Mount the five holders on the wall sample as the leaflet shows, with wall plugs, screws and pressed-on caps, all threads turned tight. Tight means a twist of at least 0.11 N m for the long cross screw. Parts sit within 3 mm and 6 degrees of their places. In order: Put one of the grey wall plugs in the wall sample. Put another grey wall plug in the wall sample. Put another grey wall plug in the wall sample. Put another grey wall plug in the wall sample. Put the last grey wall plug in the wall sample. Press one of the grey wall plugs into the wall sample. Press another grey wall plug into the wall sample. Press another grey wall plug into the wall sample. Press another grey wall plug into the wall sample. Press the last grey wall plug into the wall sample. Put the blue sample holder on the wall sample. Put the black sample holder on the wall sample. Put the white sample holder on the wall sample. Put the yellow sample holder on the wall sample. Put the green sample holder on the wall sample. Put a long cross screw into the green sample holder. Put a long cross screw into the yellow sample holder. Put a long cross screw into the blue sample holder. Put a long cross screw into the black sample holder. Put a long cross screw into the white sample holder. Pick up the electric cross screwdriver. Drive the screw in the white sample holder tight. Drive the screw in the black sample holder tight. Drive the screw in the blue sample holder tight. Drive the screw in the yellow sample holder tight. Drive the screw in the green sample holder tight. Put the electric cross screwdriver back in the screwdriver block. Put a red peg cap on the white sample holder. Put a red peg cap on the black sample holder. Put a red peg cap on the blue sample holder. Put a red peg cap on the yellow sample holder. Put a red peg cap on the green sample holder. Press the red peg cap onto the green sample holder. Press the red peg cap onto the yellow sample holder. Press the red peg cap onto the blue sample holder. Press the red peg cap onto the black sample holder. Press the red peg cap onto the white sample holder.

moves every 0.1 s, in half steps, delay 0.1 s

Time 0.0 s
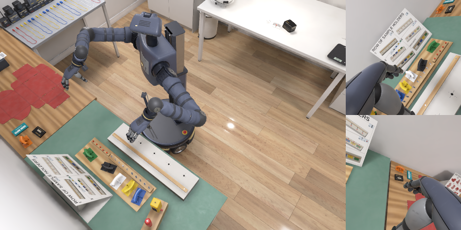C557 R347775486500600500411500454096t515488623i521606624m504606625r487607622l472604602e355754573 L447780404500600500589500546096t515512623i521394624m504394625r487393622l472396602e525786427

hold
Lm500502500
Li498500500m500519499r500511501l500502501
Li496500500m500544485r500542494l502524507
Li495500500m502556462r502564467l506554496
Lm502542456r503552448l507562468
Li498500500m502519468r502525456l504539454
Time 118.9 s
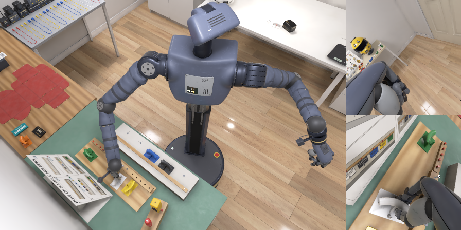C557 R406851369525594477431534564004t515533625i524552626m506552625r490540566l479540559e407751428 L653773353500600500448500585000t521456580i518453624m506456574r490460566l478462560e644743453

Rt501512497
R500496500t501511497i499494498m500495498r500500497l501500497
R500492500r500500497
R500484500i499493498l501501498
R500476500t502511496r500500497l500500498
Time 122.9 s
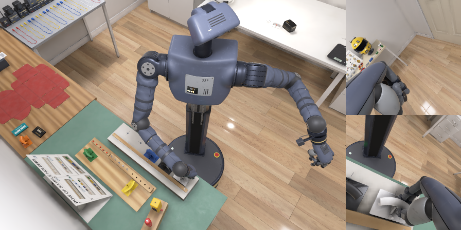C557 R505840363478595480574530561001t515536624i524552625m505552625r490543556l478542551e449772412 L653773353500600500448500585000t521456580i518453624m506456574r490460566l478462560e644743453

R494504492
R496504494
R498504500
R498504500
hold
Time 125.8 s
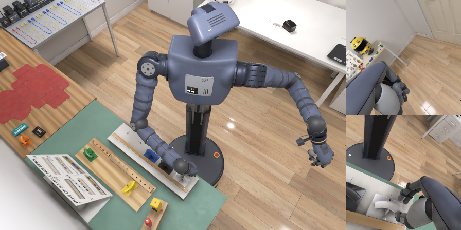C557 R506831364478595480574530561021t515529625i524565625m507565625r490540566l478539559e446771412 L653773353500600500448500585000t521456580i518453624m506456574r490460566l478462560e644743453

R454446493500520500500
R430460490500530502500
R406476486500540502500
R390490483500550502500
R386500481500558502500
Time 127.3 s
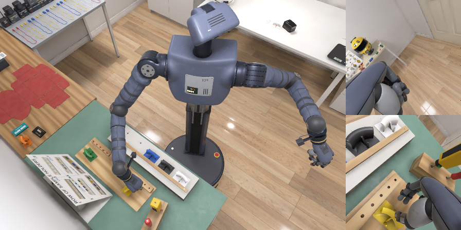C557 R432838354471594518580534450021t515529625i524565625m507565625r490540566l478539559e421765430 L653773353500600500448500585000t521456580i518453624m506456574r490460566l478462560e644743453

hold
R502500500
hold
hold
hold
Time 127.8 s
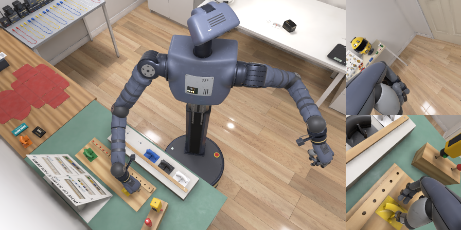C557 R431841354471594519578535449021t515529625i524565625m507565625r490540566l478539559e421765430 L653773353500600500448500585000t521456580i518453624m506456574r490460566l478462560e644743453

R494518502
R490536506
R492536506
R494528504
R494524504
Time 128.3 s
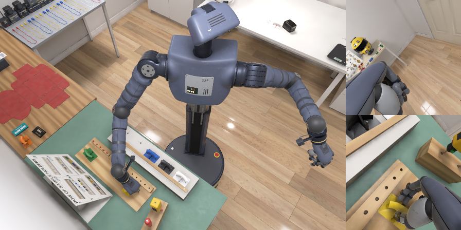C557 R429848355471594519579535449021t515529625i524565625m507565625r490540566l478539559e423766429 L653773353500600500448500585000t521456580i518453624m506456574r490460566l478462560e644743453

R494522504
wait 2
R500500500
hold
Rt500505500i500496500m500496500
Ri500495500
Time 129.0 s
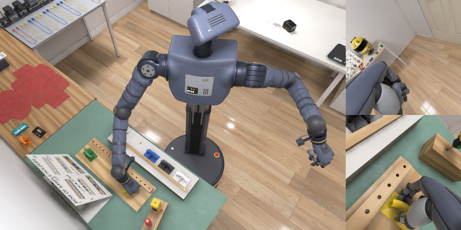C557 R428851356471594519579535449020t515529625i524565625m507565625r490540566l478539559e424766428 L653773353500600500448500585000t521456580i518453624m506456574r490460566l478462560e644743453

Rt500505500i500495500m500496500
Rt500505500i500494500m500495500
Rt500505500i500495500
Rt500500499i500494500m500495500
Rt500498500i500494500m500495500
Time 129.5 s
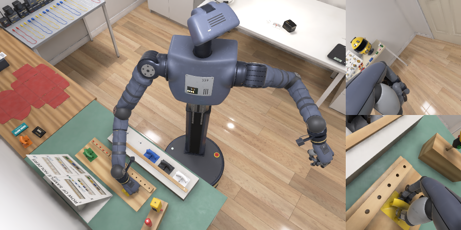C557 R428851356471594519579535449005t515536625i524557626m507558625r490540566l478539559e424766428 L653773353500600500448500585000t521456580i518453624m506456574r490460566l478462560e644743453

Ri500494500m500495500
Ri500500499m500495500
Rt501505499i499497499m500499500
Rt501511497i499496498m499498498r500500498l501500499
Rt502516495i498493498m499496497r500500497l501500497
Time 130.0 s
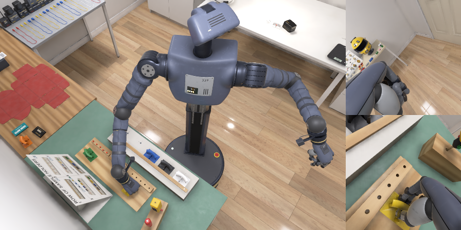C557 R428851356471594519579535449003t515534625i524552626m507553626r490540566l478539559e424766428 L653773353500600500448500585000t521456580i518453624m506456574r490460566l478462560e644743453

Ri498493497m499495497
R500494500t502514495i498492497m500494497r500500497
R500488500r500500497l501501498
R500480500l501501498
R500474502r500500497l500501498
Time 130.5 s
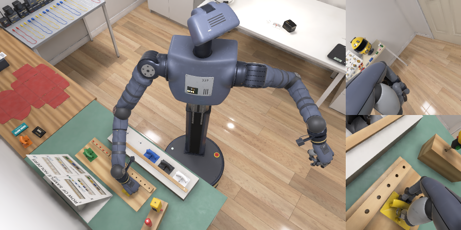C557 R428849355471594519579535449001t515536624i524551625m507553625r490540562l479540555e423766429 L653773353500600500448500585000t521456580i518453624m506456574r490460566l478462560e644743453

R500470500
R500472500500500498500r500501497l500500498e496498508
R498482500
Rr500501498l500501498
hold
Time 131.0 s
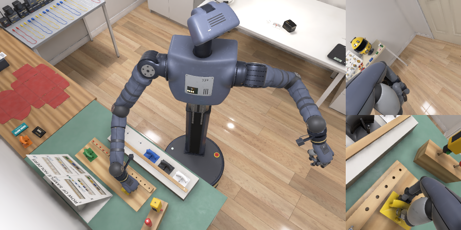C557 R428843356472594519579534449001t515536624i524551625m507553625r490541558l479540553e422765431 L653773353500600500448500585000t521456580i518453624m506456574r490460566l478462560e644743453

Rr500501499
R502492502500498500500
R502458514500488500500
R501424532498476500500r499501499l500501499
R501412560498458500500
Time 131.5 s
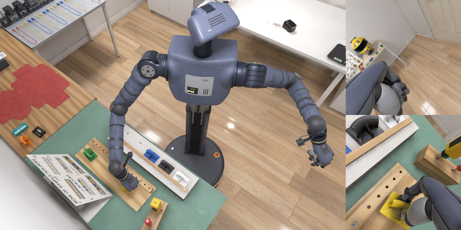C557 R428834359470594515583534456001t515536624i524551625m507553625r490542557l478542551e417762435 L653773353500600500448500585000t521456580i518453624m506456574r490460566l478462560e644743453

R502418586498442500500
R502438600498432498500
R501458602500430498500
R501476602500430498500
R501488602500430498500
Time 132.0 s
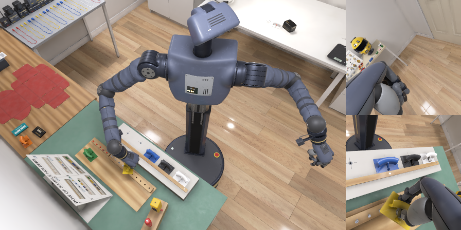C557 R429819386468594490593533518001t515536624i524551625m507553625r490542556l478542551e402746454 L653773353500600500448500585000t521456580i518453624m506456574r490460566l478462560e644743453

R501500606500430498500
R499514608500430496500
R499538606500432496500
R502560600500436496500
R506574582500450498500
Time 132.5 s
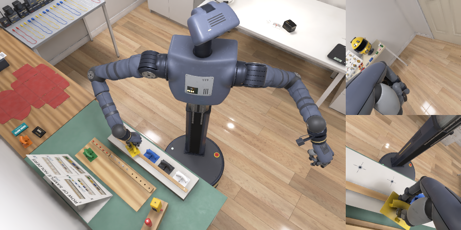C557 R429826412481595474568532566001t515536624i524551625m507553625r490542556l478542551e395731464 L653773353500600500448500585000t521456580i518453624m506456574r490460566l478462560e644743453

R511578560500468500500
R509550532500484500500
hold
R500500500
hold
R502500500
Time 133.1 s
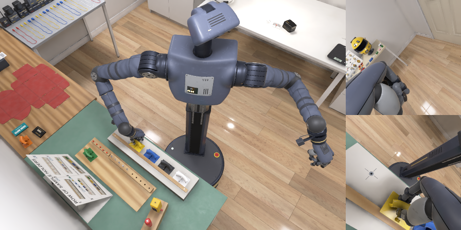C557 R431837420486595471557532576001t515536624i524551625m507553625r490542556l478542551e398735466 L653773353500600500448500585000t521456580i518453624m506456574r490460566l478462560e644743453

R508506508
R514512516498502502500
R510514512
R504512504
R496508496
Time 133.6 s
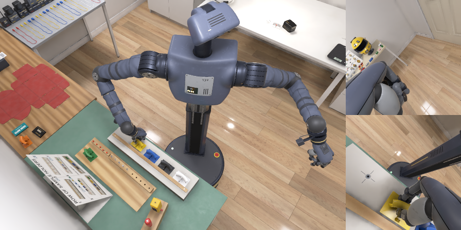C557 R433840422485594471558533575001t515536624i524551625m507553625r490542556l478542551e399737468 L653773353500600500448500585000t521456580i518453624m506456574r490460566l478462560e644743453

R494504492
R496504494
R498506498
hold
hold
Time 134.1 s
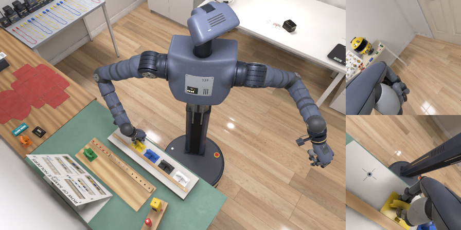C557 R432841421485594471558533575001t514536624i524551625m507553625r490542556l478542551e400738467 L653773353500600500448500585000t521456580i518453624m506456574r490460566l478462560e644743453

hold
Rt502511497i498494498m499496498r500501500
Rt501504499i499498499m500499499r500501500
Rt500499500i500501500m500501500r500499500
Rt500498500i500502500m500502500r500499500
Rt500497500i500503500m500503500
Rt500496500i500504500m500504500
Rt501493500i501514500m500510500r500500503l500498503
Rt501496500i500512500r500499504l501497505
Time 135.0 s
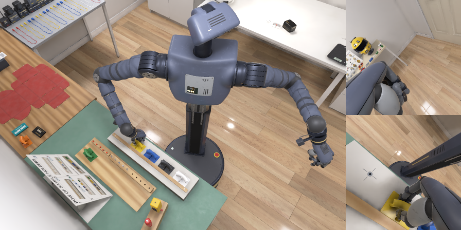C557 R432841421485594471558533575009t514532624i524555625m507557625r490542556l478542551e400738467 L653773353500600500448500585000t521456580i518453624m506456574r490460566l478462560e644743453

Ri500508500r500499507l501497505
Rl501499504
R500498502r500499504l500500504
R502488504r500500502
R504478506r500500502
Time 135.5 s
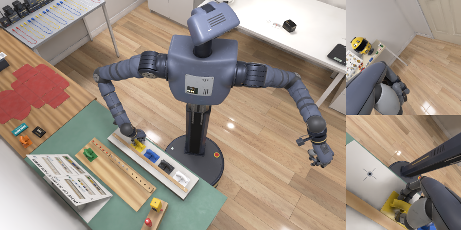C557 R432840421485594471558533575021t515528624i524565625m507565625r490540564l478539558e399737467 L653773353500600500448500585000t521456580i518453624m506456574r490460566l478462560e644743453

R506468508r500500502
R506462508l501500501
R504468508
R504478506
hold
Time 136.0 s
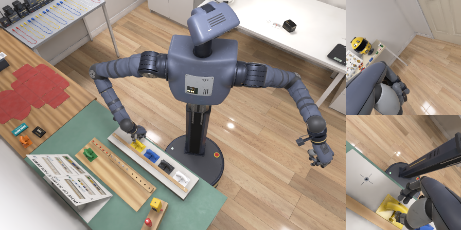C557 R433832423485594471558533575021t515528624i524565625m507565625r490540566l479539560e395730467 L653773353500600500448500585000t521456580i518453624m506456574r490460566l478462560e644743453

hold
hold
R478480485500486500500
R455460471502468500500
R431458454504452500500
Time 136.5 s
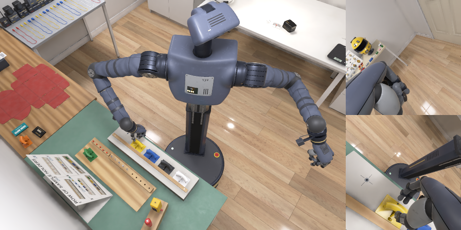C557 R430828421487594469552533579021t515528624i524565625m507565625r490540566l479539560e393726465 L653773353500600500448500585000t521456580i518453624m506456574r490460566l478462560e644743453

R415468446506440498500
R411478446506434498500
R417488450506432498500
R423496454504432496500
R425502458504432496500
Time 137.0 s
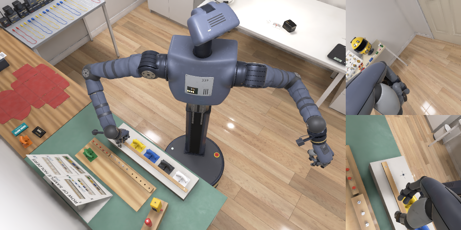C557 R409822407507596472499528596021t515528624i524565625m507565625r490540566l479539560e392725458 L653773353500600500448500585000t521456580i518453624m506456574r490460566l478462560e644743453

R429506460502432496500
R431508462500432496500
R433508462500432496500
R435506462498434496500
R437506466496434496500
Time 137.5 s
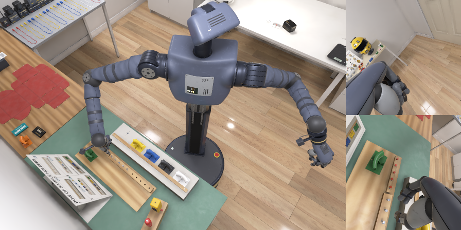C557 R390823397526595485443528577021t515528624i524565625m507565625r490540566l479539560e392728452 L653773353500600500448500585000t521456580i518453624m506456574r490460566l478462560e644743453

R435506470494432496500
R433506476494432498500
R432506484492432498500
R430508496492432498500
R430512512492432498500
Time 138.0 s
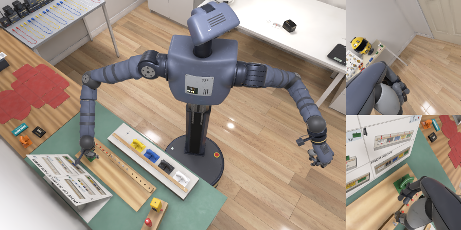C557 R372825391535594500410534526021t515528624i524565625m507565625r490540566l479539560e391726451 L653773353500600500448500585000t521456580i518453624m506456574r490460566l478462560e644743453

R433518528490432498500
R437522538490434500500
R443530547492438500500
R447536551494440500500
R461546547494448502500
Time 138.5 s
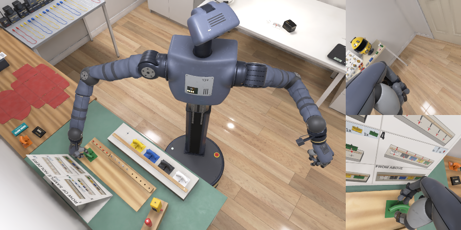C557 R353832402532593517415536461021t515528624i524565625m507565625r490540566l479539560e391725454 L653773353500600500448500585000t521456580i518453624m506456574r490460566l478462560e644743453

R477556539496458502500
R491544526498472502500
R498518510
R498502502
hold
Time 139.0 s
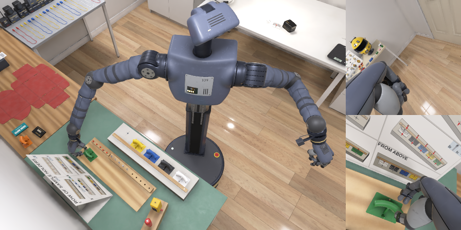C557 R350841408527594521425534443021t515528624i524565625m507565625r490540566l479539560e394732454 L653773353500600500448500585000t521456580i518453624m506456574r490460566l478462560e644743453

hold
R504514502
R508530504
R510536504
R506530504
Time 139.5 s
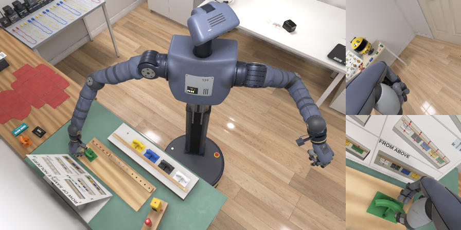C557 R351846409527594521425534444021t515528624i524565625m507565625r490540566l479539560e395736453 L653773353500600500448500585000t521456580i518453624m506456574r490460566l478462560e644743453

R506524504
R506522504
R504516504500500500500
hold
R498500500
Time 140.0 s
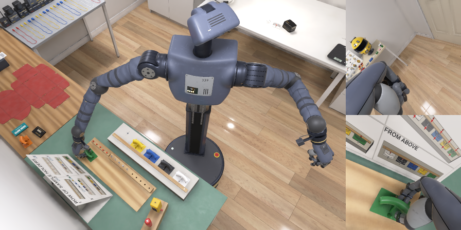C557 R353851410527594521425534443021t515528624i524565625m507565625r490540566l479539560e398740452 L653773353500600500448500585000t521456580i518453624m506456574r490460566l478462560e644743453

hold
Rt500502500i500498500m500499500
Rt500505500i500495500m500496500
Ri500495500
Rt500505500i500495500m500496500
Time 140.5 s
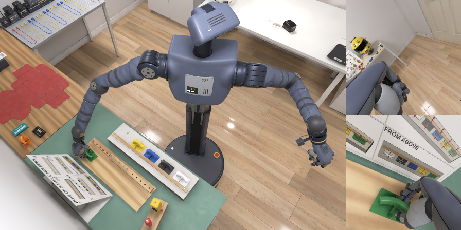C557 R352851409527594521425534444014t515532624i524561625m507562625r490540566l479539560e398740452 L653773353500600500448500585000t521456580i518453624m506456574r490460566l478462560e644743453

Rt500504500i500495500m500496500
Rt500504500i500495500m500496500
Rt500499500i500494500m500496501
Ri500494500m500496501
Ri500496500m500495500
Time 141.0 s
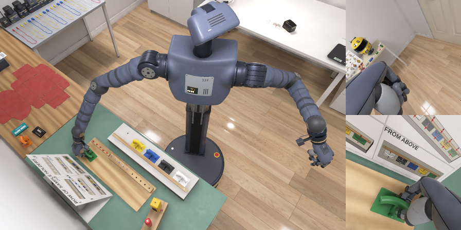C557 R352851410527594521425534444006t515533625i524553626m507556626r490540566l479539560e398740452 L653773353500600500448500585000t521456580i518453624m506456574r490460566l478462560e644743453

Ri500500499m500494500
Rt500506499i499497499m500498499r500500499
Rt501512497i498495498m499498498r500500497l500500498
Rt501517495i498492497m499495496
R500496500t501514495i498492497r500500497l501500497
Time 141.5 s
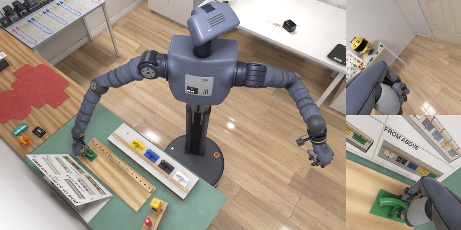C557 R352851410527594521425534444001t515536624i523552625m506553625r490540564l479539558e398740452 L653773353500600500448500585000t521456580i518453624m506456574r490460566l478462560e644743453

R500490500i498492497r500500497l501500497
R498482500r500500497
R500476500r500500497l500500498
R502472500t502514496r500500497l500500498
R502470500
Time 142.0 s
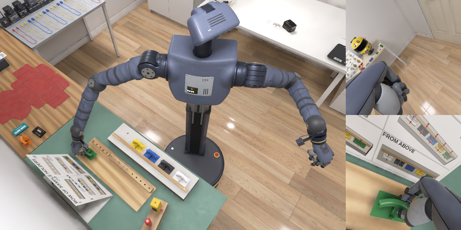C557 R352845409527594521425534444001t514536624i523551625m506552624r490540559l479539554e395735454 L653773353500600500448500585000t521456580i518453624m506456574r490460566l478462560e644743453

R500478500r500501497l500501498
R500490500
hold
Ri498492497m500495498r500501499l500501498
hold
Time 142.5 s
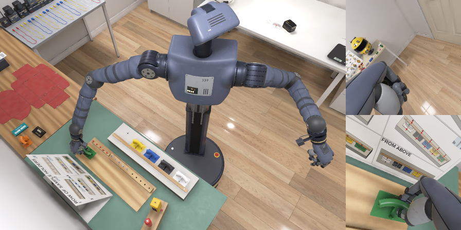C557 R352843409527594521425534444001t514536624i523551625m506552624r490541557l478541552e394732455 L653773353500600500448500585000t521456580i518453624m506456574r490460566l478462560e644743453

R504478496500514500500
R508448492502532502500r499501499e482450516
R518440482504544504500
R535454467506554504500
R545472459508560508500
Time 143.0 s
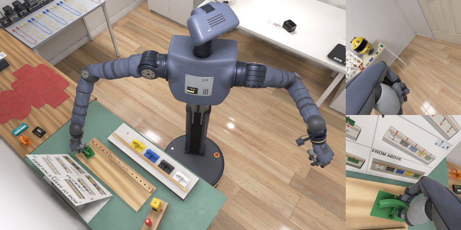C557 R357832405530594514410533470001t514536624i523551625m507552625r490542556l478541551e390722457 L653773353500600500448500585000t521456580i518453624m506456574r490460566l478462560e644743453

R551488459508564510500
R555496465506566512500
R559500477506566514500
R562500490504566514500
R562498498502566514500
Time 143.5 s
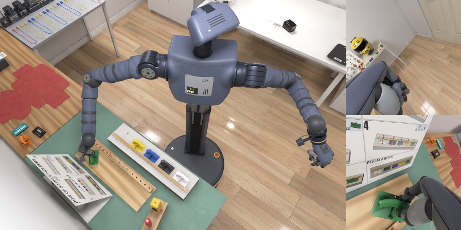C557 R372831397523597502407521530001t514536624i523551625m507552625r490542556l478541551e393730453 L653773353500600500448500585000t521456580i518453624m506456574r490460566l478462560e644743453

R562496502500566514500
R560496505498564512500
R560494507498564512500
R560494511496566512500e518532502
R558494513492566510500t503514495i498492497m499496498r500501500e518530510
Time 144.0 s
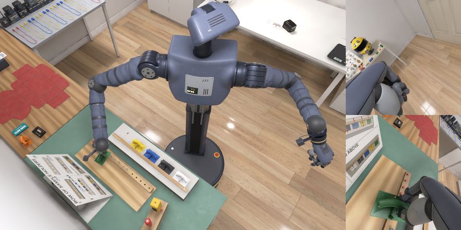C557 R388829398508599490440513579001t514536624i523551625m507552625r490542556l478541551e397739452 L653773353500600500448500585000t521456580i518453624m506456574r490460566l478462560e644743453

R558494519490566508500
R555494525488566508500
R551498533486566506500
R545502541486566504500
R539504547486566502500e507490550
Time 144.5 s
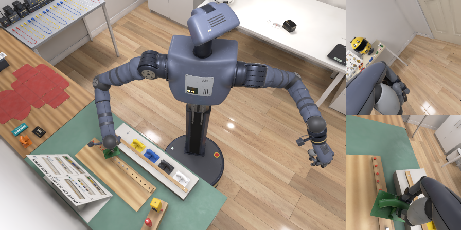C557 R403828407489597477503523597001t514536624i523551626m506552625r490543556l478541551e399741460 L653773353500600500448500585000t521456580i518453624m506456574r490460566l478462560e644743453

R535506555486564498500e507482558
R530510561484564496500e504474564
R526514565484566496500e508472568
R528518569486566496500
R528524571490562496500
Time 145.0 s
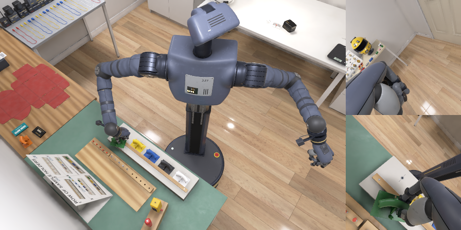C557 R410831423478594475555533576001t514536624i523551626m506552625r490543556l478541551e402735478 L653773353500600500448500585000t521456580i518453624m506456574r490460566l478462560e644743453

R524532569494554496500
R519532554496540496500
R509518528498520498500i498491496m500497499
hold
hold
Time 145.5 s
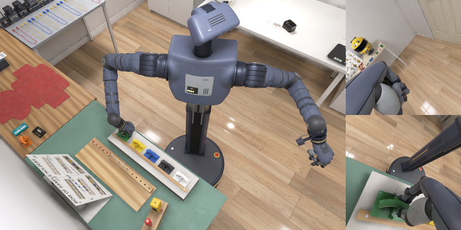C557 R414837434473594479576534555001t514536624i524551625m506553625r490543556l478541551e408735488 L653773353500600500448500585000t521456580i518453624m506456574r490460566l478462560e644743453

hold
hold
R508506508496504496500
R514512514492508494500
R510514510494506496500
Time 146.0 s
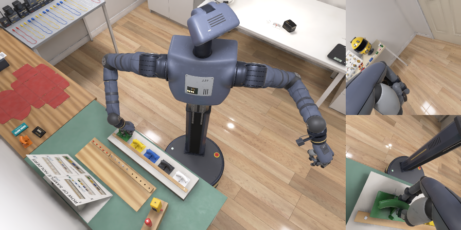C557 R415838435475594477579534552001t514536624i524551625m506553625r490543556l478541551e410735491 L653773353500600500448500585000t521456580i518453624m506456574r490460566l478462560e644743453

R504512504
R496508496
R494504492
R496504494
R498506498
